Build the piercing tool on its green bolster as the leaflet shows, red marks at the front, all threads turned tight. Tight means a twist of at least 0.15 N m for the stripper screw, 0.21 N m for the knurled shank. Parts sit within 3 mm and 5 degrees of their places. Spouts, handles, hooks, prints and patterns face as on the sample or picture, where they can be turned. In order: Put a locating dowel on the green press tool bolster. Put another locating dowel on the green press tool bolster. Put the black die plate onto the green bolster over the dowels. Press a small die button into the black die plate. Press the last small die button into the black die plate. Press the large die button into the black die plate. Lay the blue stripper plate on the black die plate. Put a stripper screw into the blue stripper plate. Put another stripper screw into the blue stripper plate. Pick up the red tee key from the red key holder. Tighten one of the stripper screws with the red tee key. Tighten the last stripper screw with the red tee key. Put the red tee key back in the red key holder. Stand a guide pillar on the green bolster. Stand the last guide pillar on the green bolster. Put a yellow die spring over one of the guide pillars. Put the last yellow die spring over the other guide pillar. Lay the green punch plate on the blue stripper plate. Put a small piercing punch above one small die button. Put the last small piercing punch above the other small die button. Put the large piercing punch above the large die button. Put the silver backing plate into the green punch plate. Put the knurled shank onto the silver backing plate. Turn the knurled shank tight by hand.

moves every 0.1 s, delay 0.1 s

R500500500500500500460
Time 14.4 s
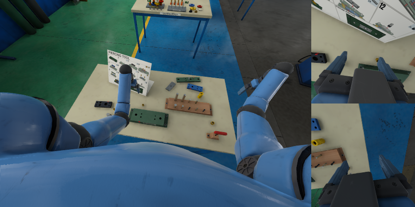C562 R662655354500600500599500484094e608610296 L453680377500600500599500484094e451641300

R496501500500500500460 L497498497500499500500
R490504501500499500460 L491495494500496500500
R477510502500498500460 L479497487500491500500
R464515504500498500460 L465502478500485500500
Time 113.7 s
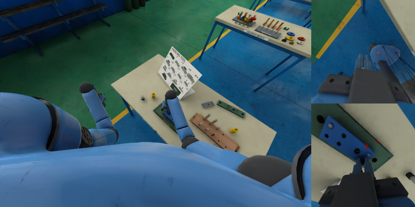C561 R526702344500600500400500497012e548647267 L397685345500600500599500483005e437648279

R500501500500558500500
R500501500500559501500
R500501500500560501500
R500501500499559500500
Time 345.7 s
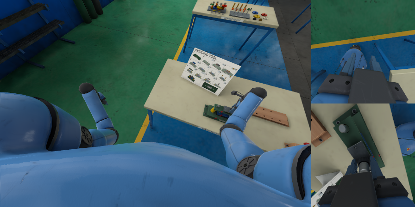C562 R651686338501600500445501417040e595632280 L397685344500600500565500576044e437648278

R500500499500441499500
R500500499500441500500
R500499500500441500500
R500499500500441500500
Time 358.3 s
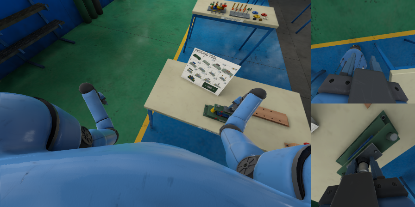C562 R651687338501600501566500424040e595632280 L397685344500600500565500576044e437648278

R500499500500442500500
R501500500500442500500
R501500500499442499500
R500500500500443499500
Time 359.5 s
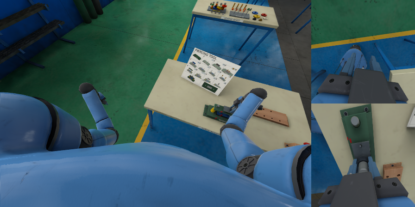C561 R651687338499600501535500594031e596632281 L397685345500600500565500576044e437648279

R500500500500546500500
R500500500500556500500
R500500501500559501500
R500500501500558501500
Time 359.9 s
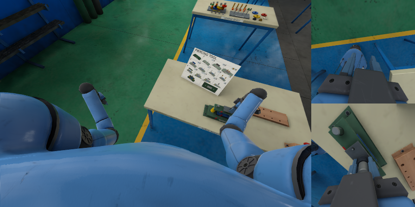C561 R651687338500600501581500559031e596632280 L397685345500600500565500576044e437648279

R500500501501557501500
R500500501501558500500
R501500501501559501500
R501500501501558501500
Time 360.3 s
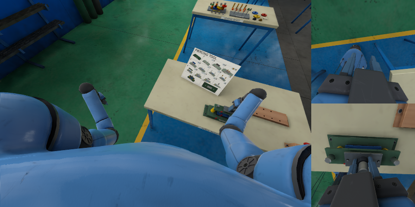C561 R651687338500600501597500475031e595633280 L397685345500600500565500576044e437648279

R501500502501558500500
R501500502501558500500
R502500501501558500500
R502500501501558500500
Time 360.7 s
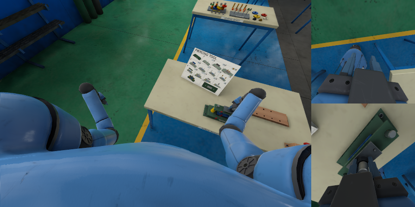C561 R651687338501600500542500409031e595633280 L397685345500600500565500576044e437648279

R502500501501558500500
R502500501501558500500
R502500501501558500500
R502500501501559500500
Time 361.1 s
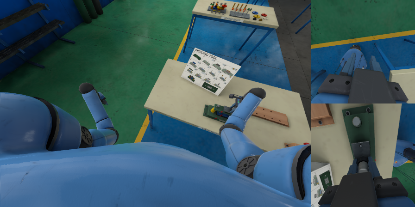C561 R651687338501600499458500409031e595632280 L398685344500600500565500576044e437648278

R502500500501559500500
R502500500501558499500
R502500500501554499500
R502500501501534499500
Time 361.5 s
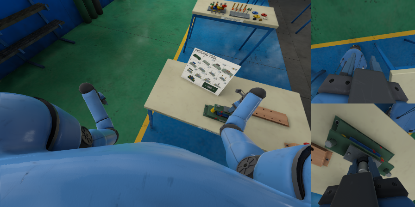C561 R651687338500600499403500475031e596632281 L397685344500600500565500576044e437648278

R502500500500514499500
hold
R501500500
R501500500501501500515
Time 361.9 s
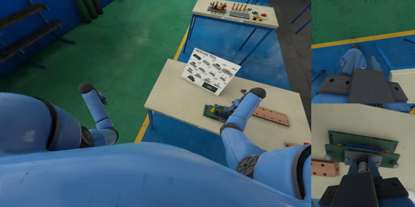C561 R651687338500600499400500504031e596632281 L397685344500600500565500576044e437648278

R501499500501500500500
R501499500500499499500
hold
R500499500
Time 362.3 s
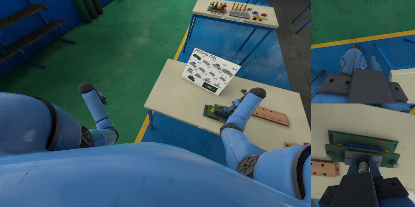C562 R651687338501600500400501504041e596632281 L397685344500600500565500576044e437648278

hold
hold
hold
R500491500
R500481500
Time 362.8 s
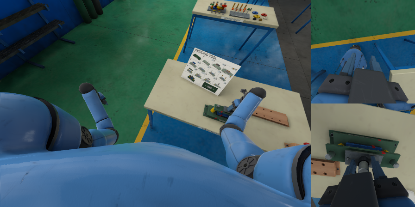C561 R651686338501600499400501504046e595632281 L397685344500600500565500576044e437648278

R500469499
R502462497500501501534
R511464484500504501500
R521472470500507500500
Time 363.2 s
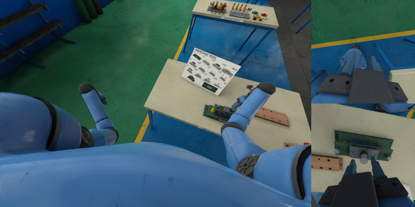C562 R652672337501600500400501505046e597631281 L397685344500600500565500576044e437648278

R529484458500510500500
R533495452500513500500
R534503450500513500500
R535506451500513500500
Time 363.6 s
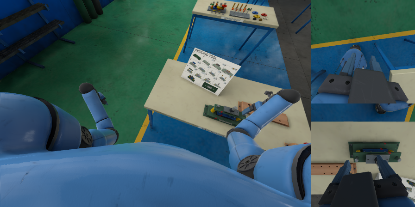C561 R665667318501600500402501521080e602631275 L397685344500600500565500576044e437648278

R532507454500512500500
R529507459500511500500
R521505470500508500500
R513503481500505500500
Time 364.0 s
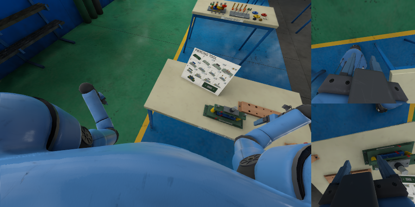C561 R679670299500600501408500538080e608631266 L397685344500600500565500576044e437648278

R506502491
hold
hold
hold
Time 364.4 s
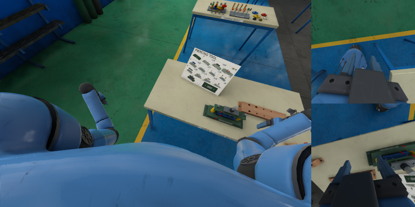C561 R681671296500600501409500541080e610630264 L397685344500600500565500576044e437648278

hold
hold
hold
hold
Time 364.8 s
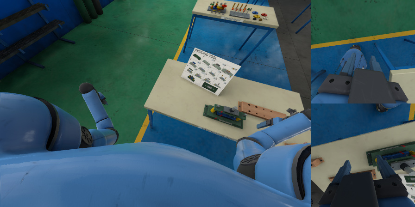C561 R681671296500600501409500541080e610630264 L397685344500600500565500576044e437648278

hold
hold
hold
hold
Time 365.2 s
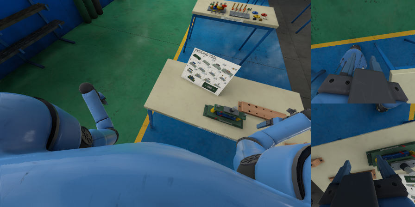C562 R681671296500600501409500541080e610630264 L397685344500600500565500576044e437648278

done
